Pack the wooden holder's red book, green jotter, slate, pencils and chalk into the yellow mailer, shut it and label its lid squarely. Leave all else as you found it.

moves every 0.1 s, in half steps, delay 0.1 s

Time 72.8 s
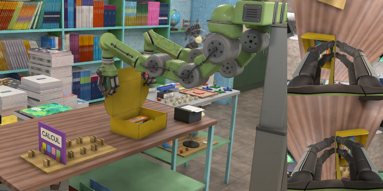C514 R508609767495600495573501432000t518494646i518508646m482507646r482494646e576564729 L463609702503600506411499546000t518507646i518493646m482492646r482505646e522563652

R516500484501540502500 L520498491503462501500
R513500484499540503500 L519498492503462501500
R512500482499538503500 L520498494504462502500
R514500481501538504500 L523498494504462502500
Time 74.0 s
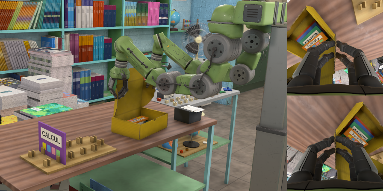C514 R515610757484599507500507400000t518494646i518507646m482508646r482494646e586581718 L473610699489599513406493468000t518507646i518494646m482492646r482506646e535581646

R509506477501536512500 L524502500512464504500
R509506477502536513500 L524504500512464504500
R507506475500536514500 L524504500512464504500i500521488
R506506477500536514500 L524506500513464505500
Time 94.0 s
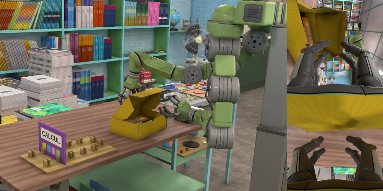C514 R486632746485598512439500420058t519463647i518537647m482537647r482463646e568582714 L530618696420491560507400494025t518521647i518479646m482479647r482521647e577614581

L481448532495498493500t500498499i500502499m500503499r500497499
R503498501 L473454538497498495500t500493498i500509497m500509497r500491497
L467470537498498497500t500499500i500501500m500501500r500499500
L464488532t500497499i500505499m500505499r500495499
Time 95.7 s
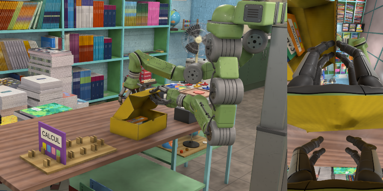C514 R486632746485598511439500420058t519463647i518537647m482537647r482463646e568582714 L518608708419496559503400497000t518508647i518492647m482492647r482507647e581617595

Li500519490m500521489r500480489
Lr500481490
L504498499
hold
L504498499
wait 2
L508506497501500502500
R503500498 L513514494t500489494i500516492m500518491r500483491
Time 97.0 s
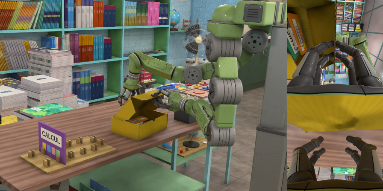C514 R485634745485598512440501420058t519463647i518537647m482537647r482463646e568582714 L521613707419493558506400496000t518506646i518493646m482493647r482506646e580617593

R500522478 L516536489503500505500r500487494
R503514486500498500500 L515536490503500505500t500492496m500514493
R504506495 L514534493503500505500
L513532494503500505500
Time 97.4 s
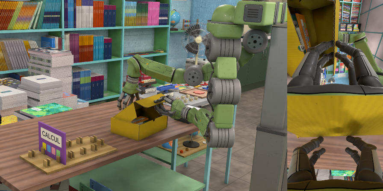C514 R485638741485598512441501419059t519462646i518537647m482537647r482463646e568584712 L524620704419489558509401493000t518506646i518492646m482492647r482506646e579617591

Rt500501500 L507530495503500505500
L503526498503500505500r500488494
L498520501502500503500
L498514504501500502500t500494498i500510495m500511495r500491496
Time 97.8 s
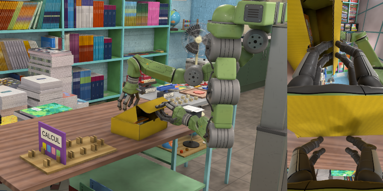C514 R485638741485598512441501419059t518462646i518537647m482537647r482463646e568584712 L526626703420484558513401491000t518506646i518492647m482492647r482506646e579618592

L497510502t500498499i500504498m500504498r500497499
L497508502t500501500i500499500m500499500r500501500
L498506501t500502500
L499504503t500501500
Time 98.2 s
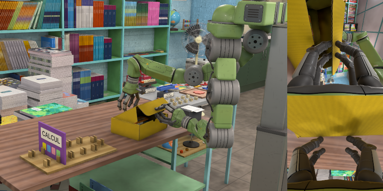C514 R485638741485598512441501419059t518463646i518537647m482537647r482463646e568584712 L525628704420483558514401490001t518507646i518490647m482490647r482507646e579618594

Rt500502501 L499506503499502498500t500501500i500500499m500500499r500501500
L498506501497502495500t500502500i500498499m500498499r500503500
L498510501493500490500t500510500i500492499m500491499r500510500
L498512504490500485500t500506500i500496499m500496499r500506500
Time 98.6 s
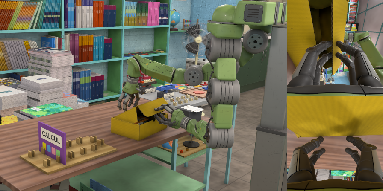C514 R485638741485598512441501419058t518463647i518537647m482537647r482463646e568584712 L525630704420485558513401491004t518509646i518489647m482489647r482509646e579618594

Ri500500499 L498512504486500483500t500511500i500493500m500493500r500510500
L497512502485500481500i500497500m500497500r500508500
L495512503483500475500t500513500i500492501m500492500r500513500
Rt500501500 L493514505481500472500t500509500i500495500m500495500r500508500
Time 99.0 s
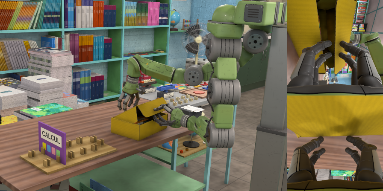C514 R485638741485598512441501419058t518463647i518537646m482537647r482463646e568584712 L524633705419499559501400499021t518520646i518483646m482482647r482520646e580618592

L493512505477500470500t500509500i500494500m500494500r500508500
Rt500501499 L493512505476500468500t500500501m500497500
L492510506476500468500t500497500r500498500
L490508507476500468500t500496500
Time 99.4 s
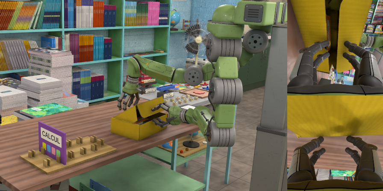C514 R485638741485598512441501419058t518463647i518537646m482537647r482463646e568584712 L523636705421524557481403514038t518530646i518476646m482476647r482532646e580617593

Ri500500501 L493508507479500473500t500495500r500496500
L495506506486500480500r500496500
L495504503492500488500t500499500i500502500m500502500r500498500
L498502501t500497499i500508498m500508498r500492498
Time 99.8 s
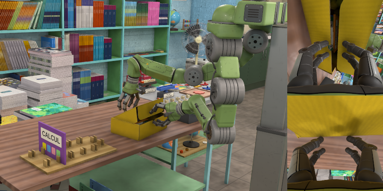C514 R485638741485598512441501419058t518463646i518537646m482537647r482463646e568584712 L521638706428544553464410526033t519525646i518476646m482476647r482528646e581616598

Lt500493498i500513496m500513496r500488497
Rt500501501 Lt500501501i500498500m500498500r500499500
Li500494502r500503502
Lt500507503
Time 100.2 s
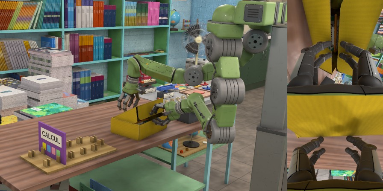C514 R485638741485598512441501419058t518463646i518537647m482537647r482463646e568584712 L521638707429547552462412528019t519519645i518484644m482484644r482519644e581616599

Ri500499500 Lt500506502
hold
hold
Rt499500500
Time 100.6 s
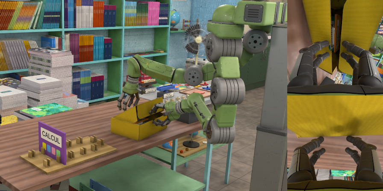C514 R485638741485598512441501419058t518464647i518537647m482537647r482463646e568584712 L521638707429547552462412528033t519525647i518476647m482476646r482524647e581616599

Rt500500499 Lt500504501i500497500m500498500r500502500
R507502495t500500499 L500502500501498502500
R512500492498498501500t501500500 L500502500502498503500t500504501i500498500r500502500
R518494488 L500504500503498505500
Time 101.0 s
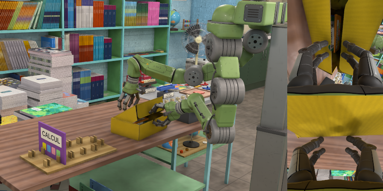C514 R485638741485598512441501419058t518464646i518537647m482537647r482463646e568584712 L521638707428546552463411527037t519528647i518474647m482475646r482526647e581616599

R521490485t500500501 L502504499505498507500t500502500
R524490481 Lm500499501
R525490480 L498504501503500505500
R528492481499498498500 Lt499500500
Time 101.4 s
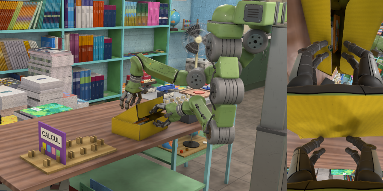C514 R488635738484598512441500419057t518463647i518536647m482537647r482463646e571587710 L522639706426543552465410525039t519529647i518474647m482474646r482526647e580616598

R531492478t500499500 L497504502t500499500
R531494478i500501500 L497504502501500502500m500498501
R531498478t500499499 L497504502503498505500
R530504480 L498506501505498507500t500501500
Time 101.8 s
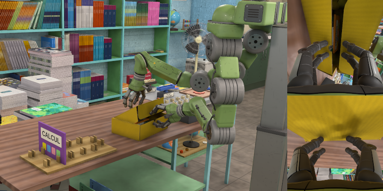C514 R493632735483598512441500419058t518463647i518536646m482537647r482463646e575590708 L522639706426541553467409524036t518526647i518474647m482475646r482526647e580616597

R525508480t501500499 L498508501505500507500t500502500m500496502
R521510485t501500500e514502493 L498510501506500508500e500504500
R518512488 L498508501507498510500t500504501
R515516490 L498510501507498510500r500502500
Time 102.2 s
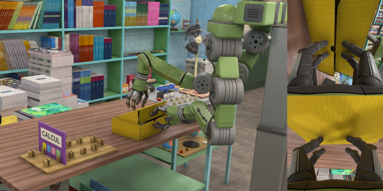C514 R497631732483598512441499419058t518463646i518536646m482537647r482463646e578592707 L522641706424536554471407521034t518524646i518474647m482474647r482525646e580617596

R512518492i500502501 L498510501506500508500t500505501m500497501
R511518495 L498508501505500507500r500503500
R509516496t500501501 L498504501506500505500
Lt500506502r500503501
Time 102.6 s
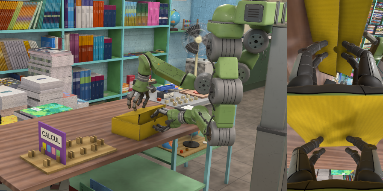C514 R498633731483598511442499419058t519463646i518537646m482537647r482463646e580592706 L522643706422531555475405518034t518524646i518474647m482473647r482525646e580617595

Lt500506502
Lt500507502r500503501
Rt501500500i500501501 Lm500499500
Lt500508502i500499500m500498500r500504501
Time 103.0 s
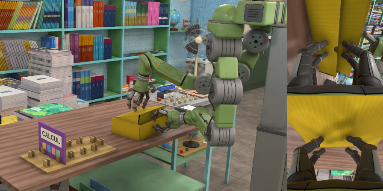C514 R498633731484598511442500419058t518463647i518537646m482537647r482463646e580592706 L522643705422530555476404517035t518525646i518474647m482472647r482526646e580617595

R508514497 L501496502t500509502
R509518496 L503494498m500499500
R510522493 L510492493499502498500t500509501m500501499
R512524492501502497500 L514492488495502496500
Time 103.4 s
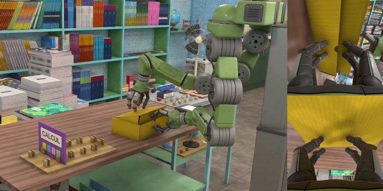C514 R498633731483598511442500419058t518463647i518537646m482537647r482463646e580593706 L523643705422530555476405517038t518527647i518473647m482471647r482528647e580617594

R512526492 L520488486493502493500r500502500
R513528494 L523484484493500490500m500501500
R509528496 L526480482492500488500r500501500
R506518498i500501501 L530478480493500490500t500496499r500498499
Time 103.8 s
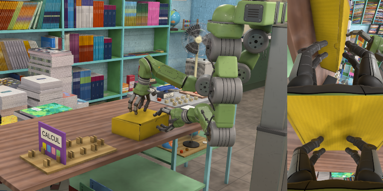C514 R499637730485598511441500419059t519463647i518538647m482537647r482463646e581594705 L527641702425537555470407521045t518534648i518473647m482472646r482530647e580616591

R506514498t499500500 L528480481495500493500t500494499
R506516498 L520486486497500495500t500494499
L510492493r500499500
Lt500498500
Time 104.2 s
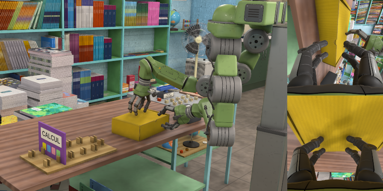C514 R499638730484598511441499419058t518463647i518537647m482537647r482463646e582595705 L532638698427542553466409525040t518529647i518473647m482473647r482528646e579614588

Ri500501501
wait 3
L500500500
L498500501
hold
hold
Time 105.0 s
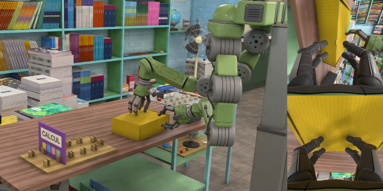C514 R499638730484598511441499419058t518463647i518537647m482537647r482463646e582595705 L532638698427542553466409525038t518527647i518473647m482473647r482528646e579614588

hold
R506504498t500498500i500503501m500502500r500498500
R509492499504496499500i500504501
R514474500512490499500
R523458499519482499500t500503500i500497500m500497500r500503500
R543458495528474498500t500509500i500490499m500491500r500509500
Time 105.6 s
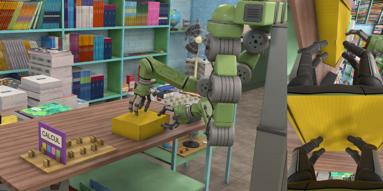C514 R500636730484598513443502418063t518461647i518540647m482538647r482462646e583595704 L531638699427543553465410525038t518527647i518473647m482473647r482528646e579614588

R560466495534468496500t500512500i500488499m500488500r500512500
R574480498538464496500t500512500i500488499m500488500r500512500
R582488499541462496500t500503499i500496499m500497499r500503499
R588496500541462496500t500506498i500490498m500491498r500509498
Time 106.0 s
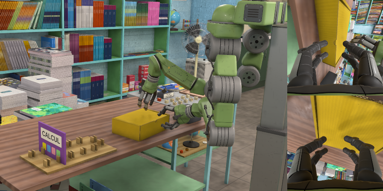C514 R511629730481593531462522410041t518473647i518529647m482528647r482472647e594599699 L532638698427542553466409525038t518527647i518473647m482473647r482528646e579614588

R588496500541462496500t500504500i500497500m500496500r500504500
R589500502541462496500t500503501i500497501
R589504499542462498500t500502501i500498501m500497501r500502501
R588514500542462498500t500503500i500496500m500497500r500503500
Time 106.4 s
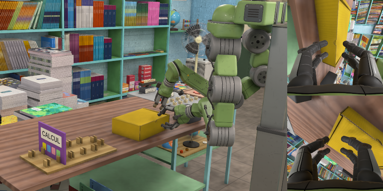C514 R528627730471582549487548413030t518478646i518524646m482522646r482478646e616607694 L532638698427542553466409525038t518527647i518473647m482473647r482528646e579614588

R588520500542462498500t500501500i500499500m500499500r500501500
R586528501543462495500t500505498i500494498m500494498r500506498
R585530500541462496500t500502500i500498500m500499500r500501500
R583532501542462498500t500502499i500497499m500497499r500503499
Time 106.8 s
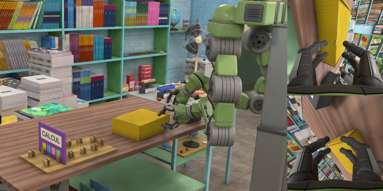C514 R545630731457566561510571430025t518480646i518521646m482520646r482480646e646610693 L532638698427542553466409525038t518527647i518473647m482473647r482528646e579614588

R583532501540462499500t500504499i500494498m500494498r500506498
R576530501538464498500t500500501i500500501m500500501r500500501
R563526500530470498500t500503499i500496499m500496499r500504499e601466496 L500498500t500502500i500498500m500498500r500502500e500498500
R546518500523478499500t500497501i500503502m500504502r500496502e569476491 L499490498e499500503
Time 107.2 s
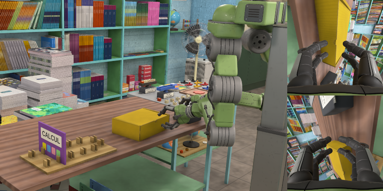C514 R561636732441549564526587457016t518484645i518516645m482515645r482485645e675603694 L532638698427542553466409525038t518527647i518473647m482473647r482528646e579614588

R529512500514486500500e540484492 L496480498498500497500
R514506500507494500500e518490495 L487466502494500492500
Re506498498 L474458508489498488500t500497500i500503500m500503500r500497500
L454452515484498480500t500495500i500505500m500505500r500495500
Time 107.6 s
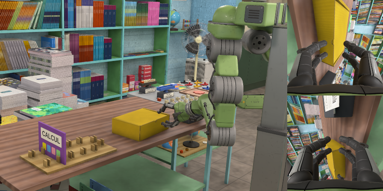C514 R568638732434542562531591471021t518481646i518518647m482518647r482482646e685599693 L531634698428545553463411526042t518529647i518471647m482471647r482529646e579614589

R498500501500500500500 L437454522479500473500t500495500i500505500
L419460527477500467500t500496500i500504500m500505500r500495500
L407468530475500467500t500497499i500504499m500504499r500496499
L400474530473502465500t500493498i500510498m500509498r500491498
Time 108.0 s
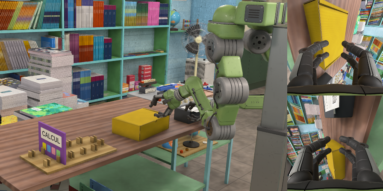C514 R568638732434542562531591471022t518481646i518518647m482518647r482481647e685599693 L519626702437563545448423537032t518524647i518476647m482476647r482525646e580613605

L398476532472502463500t500499500i500501500m500501500r500499500
L396474533472500463500t500501501m500499501r500501501
L398474532472500463500
L400476530473500465500
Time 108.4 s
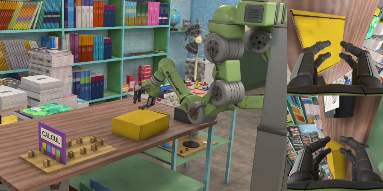C514 R568638732434542562531591471022t518481646i518518647m482518647r482481647e685599693 L499622708457584532432446550025t518521646i518480646m482480646r482521646e564605632

L403478528475500467500m500499500
L415480525477500470500
L429482520480502475500
L451488514486502483500
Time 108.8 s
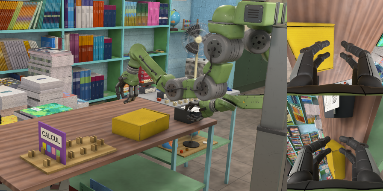C514 R568638732434542562531591471022t518481646i518518647m482518647r482481647e685599693 L479618714479597515422474557028t518522647i518478646m482478647r482522647e541585651

L470492509492500488500
L487498502
hold
hold
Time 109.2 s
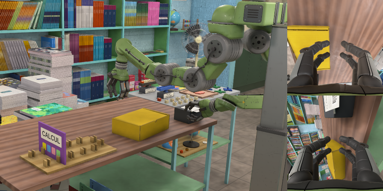C514 R568638732434542562531591471022t518481646i518518647m482518647r482481647e685599693 L472616716489599508420487559028t518522647i518478646m482478647r482522647e531573658

hold
hold
hold
hold
R499500496
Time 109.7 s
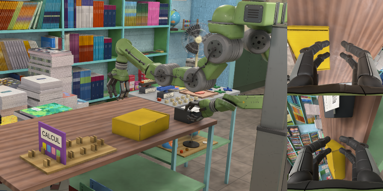C514 R568638732434542562531591471022t518481646i518518647m482518647r482481647e685599693 L472616716489599508420486559028t518522647i518478646m482478647r482522647e531574658

hold
R501498497
hold
hold
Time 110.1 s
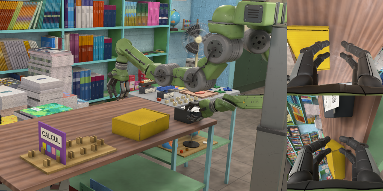C514 R568638732434542562531591471022t518481646i518518647m482518647r482481647e685599693 L472616716489599508420486559028t518522647i518478646m482478647r482522647e531574658

B498496500
B492486500
B485472499
B478460498
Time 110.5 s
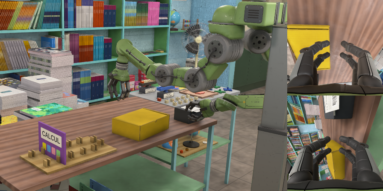C514 R570638733434542563531591471022t518481646i518518647m482518647r482481647e687599694 L474617717489599509420486559028t518522647i518478646m482478647r482522647e533574659

B474452498
B473451498
B476457499
B483469499
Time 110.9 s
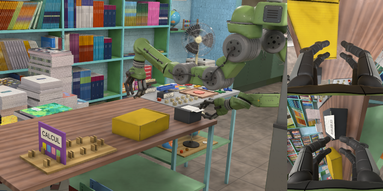C514 R592638745434542563530591471022t518481646i518518647m482518647r482481647e706599704 L496615730488599508421486559028t518522647i518478646m482478647r482522647e552574669

B491484500
hold
hold
hold
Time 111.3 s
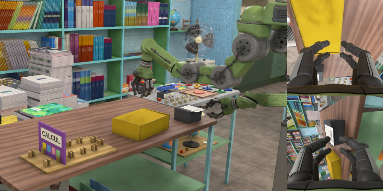C514 R597638747434542563531591471022t518481646i518518647m482519647r482481647e714600709 L501616732489599508421486559028t518522647i518478646m482478647r482522647e560574673

hold
hold
hold
hold
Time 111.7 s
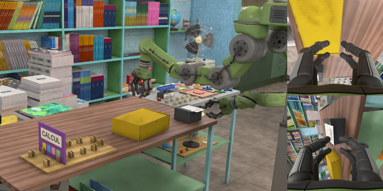C514 R597638747435542563531591471022t518481646i518518647m482519647r482481647e714599708 L501616732489599509421486559028t518522647i518478646m482478647r482522647e560574673

hold
hold
hold
R495498503
